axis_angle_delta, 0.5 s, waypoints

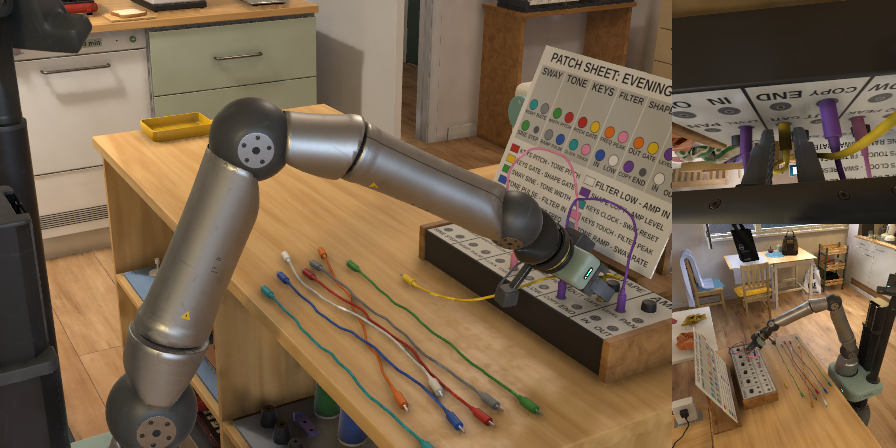R 672 -141 81, 77 -1 -64, 1 100 0, 18. Base. Camera -234 -982 677, 45 80 -39, 87 -49 0

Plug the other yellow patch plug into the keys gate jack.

position: -1.3 0.1 1.0; rotation: 0.03 0.99 0.12 0.4; gripper: 1.8
base: 0.0 0.0 0.0
